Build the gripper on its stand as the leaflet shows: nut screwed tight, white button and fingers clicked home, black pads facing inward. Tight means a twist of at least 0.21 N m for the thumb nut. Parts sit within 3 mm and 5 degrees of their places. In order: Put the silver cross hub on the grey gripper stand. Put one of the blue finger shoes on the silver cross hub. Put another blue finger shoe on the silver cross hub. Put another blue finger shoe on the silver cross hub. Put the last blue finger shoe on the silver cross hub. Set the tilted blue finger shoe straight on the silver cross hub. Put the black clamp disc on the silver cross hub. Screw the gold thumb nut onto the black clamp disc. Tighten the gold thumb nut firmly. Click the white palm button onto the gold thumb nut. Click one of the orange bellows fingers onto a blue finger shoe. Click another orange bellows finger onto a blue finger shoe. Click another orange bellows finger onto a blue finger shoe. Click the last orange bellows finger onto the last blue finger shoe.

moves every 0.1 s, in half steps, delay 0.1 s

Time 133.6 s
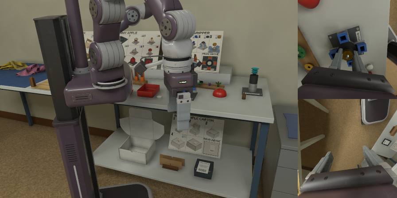C523 R514573383500600501486499599094e481472425 L549622582500600500413500451031e511508569

L496498499500610500500
L496498499500612500500
L496498501500614500500
L496498501500612500500
L496498501500612500500
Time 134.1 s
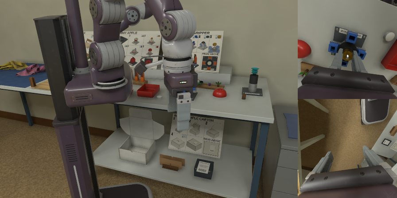C523 R514573383500600501486499599094e481472425 L550622582500600500413500550030e511508569

L496498501501612498500
L496498501501612498500
L496498501500612500500
L496498501500612500500
L496498501500612500500
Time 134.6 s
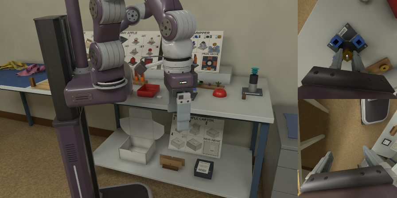C523 R514573383500600501486499599094e481472425 L550622582500600500498500600030e511508569

L496498501500612500500
L496498501501612498500
L496498501501612498500
L496498501500614500500
L496498501502612501500
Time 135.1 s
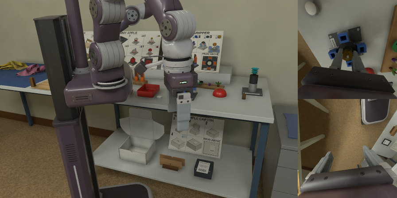C523 R514573383500600501486499599094e481472425 L550622581500600499585500552030e511508569

L496498501503612499500
L496498501501612498500
L496496501501612498500
L496496501501612498500
L496496501501612498500
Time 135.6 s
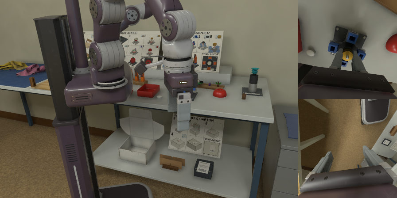C523 R514573383500600501486499599094e481472425 L550622581500600499583500445030e511508569

L496496501501604498500
L496496501501566498500
hold
hold
hold
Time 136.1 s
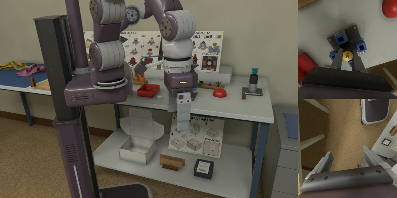C523 R514573383500600501486499599094e481472425 L550622581500600500555500417030e511508569

L497498501501500498513
L497498501501492498500
L497498501501454498500
Re502502501 L499498502500412500500e508498503
L500500500500392500500
L500500500500386500500
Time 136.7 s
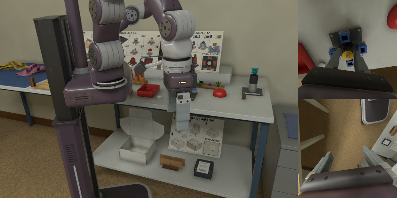C523 R514573383500600501486499599094e481472425 L549622582500600500585500447043e512508569

L499498502500390500500
L497498501500390500500
L497498501500388500500
L498498499500388500500
L498498499498388499500
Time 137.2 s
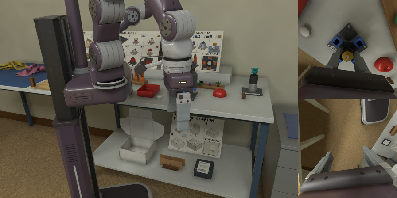C523 R514573383500600501486499599094e481472425 L549622582500600500583500555043e512508569

L497500501498390499500
L497500501500388500500
L497498501500390500500
L500498500500388500500
L498498499500388500500
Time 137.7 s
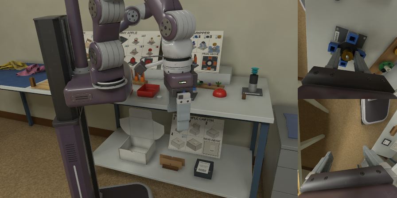C523 R514573383500600501486499599094e481472425 L549622582500600500506500600043e512508569

L498498499500388500500
L497498501498390499500
L497498501498388499500
L499498502500386500500
L499500502500388500500
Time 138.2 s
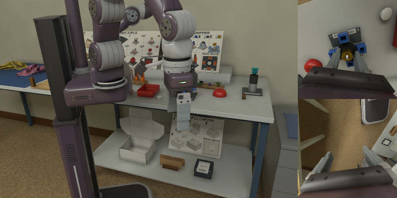C523 R514573383500600501486499599094e481472425 L549622581500600500417500556043e512508569

L498500499500388500500
L496498499500390500500
L497498501500390500500
L497498501501390498500
L497498501501388498500
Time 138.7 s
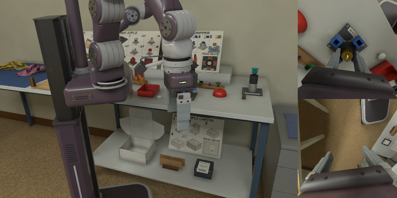C523 R514573383500600501486499599094e481472425 L549622582500600500414500449043e511508569

L498498499498388499500
L499498502498388499500
L499500502500388500500
L497498501500396500500
L498498499500434500500
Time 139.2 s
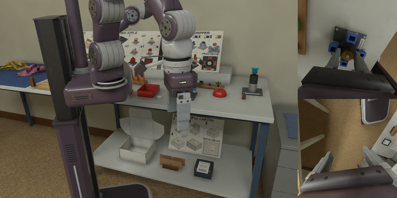C523 R514573383500600501486499599094e481472425 L549622582500600499499499400043e511508569

L498498499500476500500
hold
L497498501500500500460
L497498501501502498460
L497498501501502498468
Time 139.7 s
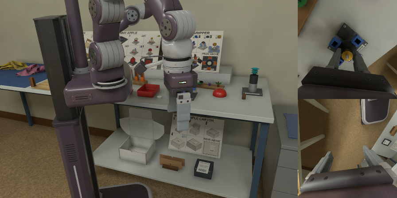C523 R514573383500600501486499599094e481472425 L549622581500600500509500400032e511508569

L497498501500500500500
L497498501500508500500
L497498501500546500500
L498498499500586500500
L498498499500606500500
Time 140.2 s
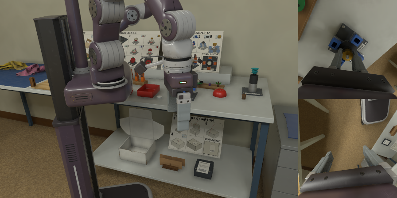C523 R514573383500600501486499599094e481472425 L549622582500600500486500401032e511508569

L498498499500612500500
L498498499500612500500
L498498499500612500500
L498498499501612498500
L498498499501612498500
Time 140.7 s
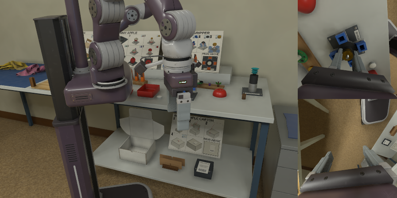C523 R514573383500600501486499599094e481472425 L550622582500600499405500470032e511508569

L498498499501612498500
L498498499503612499500
L496498499501612498500
Re500502500 L496498499500612500500e506496502
L496498499500612500500
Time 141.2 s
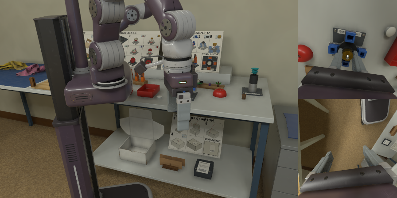C523 R514573383500600501486499599094e481472425 L550622582500600500419500559032e512508569

L496498499500612500500
L496498499500612500500
L496498501500612500500
L496498501500612500500
L496498501500612500500
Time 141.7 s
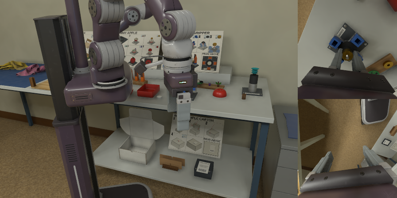C523 R514573383500600501486499599094e481472425 L550622581500600499510501600032e512508569

L496498501502610501500
L496498501502612501500
L496498501501612498500
L496496501501612498500
L497496501503610499500
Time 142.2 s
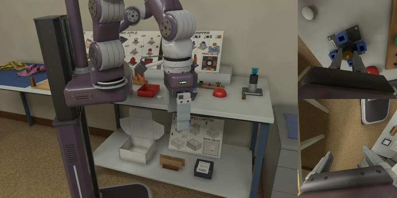C523 R514573383500600501486499599094e481472425 L550622581500600499590500543032e512508569

L497496501503612499500
L497496501503612499500
L497496501501610498500
L497496501500610500500
L497496501500604500500
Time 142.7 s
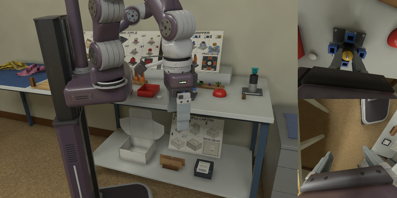C523 R514573383500600501486499599094e481472425 L549622581500600500577500436032e512508569

L497496501500568500500
hold
hold
hold
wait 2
L497494501
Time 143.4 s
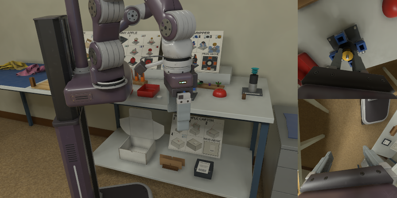C523 R514573383500600501486499599094e481472425 L549622581500600500555500417032e512508569

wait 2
L499494502500500500511
L499496502500494500500
L497496501501458498500
L496500499500420500500
L498500499500400500500
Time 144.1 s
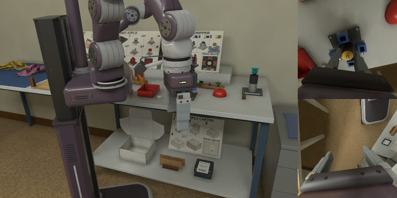C523 R514573383500600501486499599094e481472425 L549622581500600500577500436043e511508569

L499500502500396500500
L497498501500396500500
L497498501498394499500
L498498499498396499500
L498498499500396500500
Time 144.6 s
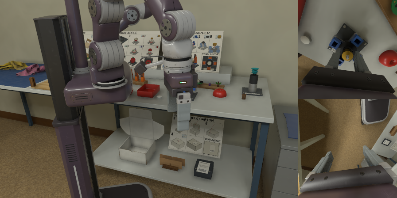C523 R514573383500600501486499599094e481472425 L549622581501600500593500537043e511508569

L497498501500396500500
L497500501500398500500
L497500501498398499500
L498498499498398499500
L497498501500396500500
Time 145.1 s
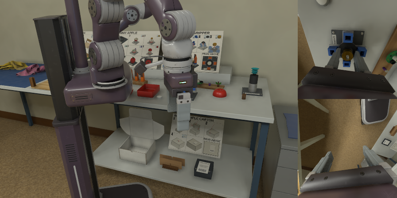C523 R514573383500600501486499599094e481472425 L549622582501600500524500597043e511508569

L498498499499396502500
L498498499498396499500
L499498502498398499500
L497500501500396500500
L497500501500396500500
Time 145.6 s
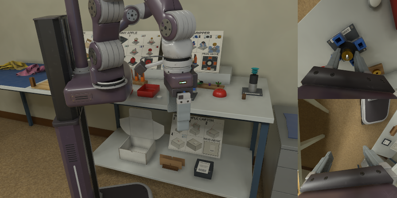C523 R514573383500600501486499599094e481472425 L549622582500600500442500582043e511508569

L498498499500396500500
L499498502498396499500
L499498502498398499500
L497498501500398500500
L498498499500396500500
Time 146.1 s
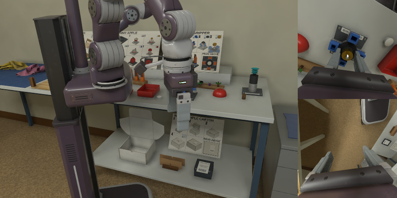C523 R514573383500600501486499599094e481472425 L550622582500600500400500500043e511508569

L498498499500394500500
L497498501500396500500
L497498501500404500500
L498500499500440500500
L498500499501478498500
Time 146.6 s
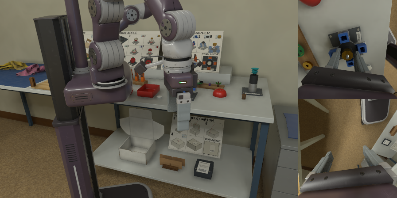C523 R514573383500600501486499599094e481472425 L550622582500600500434500425043e511508569

hold
L497498501500500500460
L497498501500502500460
L497498501500502500460
hold
